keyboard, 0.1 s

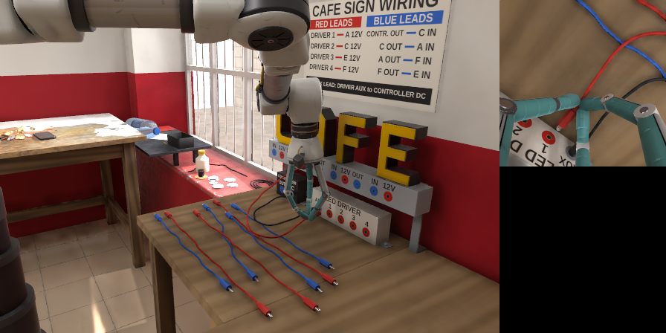R 142 397 861, 8 100 5, -67 1 74, 1, tips 0 -11 199, 1 1 199, -6 4 198. Base. Camera 433, 0 30 95, 100 0 0

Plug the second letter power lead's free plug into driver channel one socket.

> d1 f1 w1 z5
